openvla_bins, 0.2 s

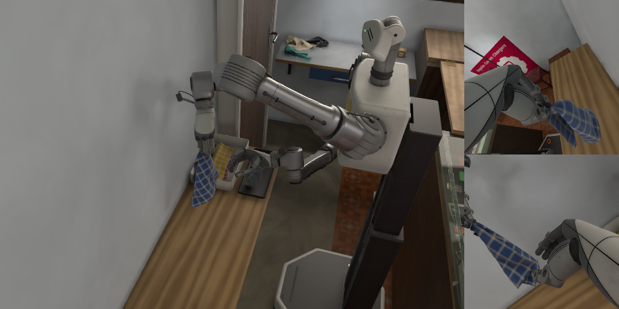R 9 59 1593, -78 59 -22, -60 -59 53, 28, tips 15 28 134, 25 71 136, 7 72 135, -12 72 132. L -94 -13 1440, 10 75 66, -2 -66 75, 0, tips 17 -40 135, 25 -53 135, 7 -53 136, -11 -51 131. Base. Camera 1371, 1 -75 -66

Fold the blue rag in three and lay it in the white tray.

121 126 133 124 112 115 28 128 131 127 128 126 127 128 127 128 128 128 128 128 128 128 128 128 128 0 128 128 128 128 128 128 128 128 128 128 128 128 128 128 128
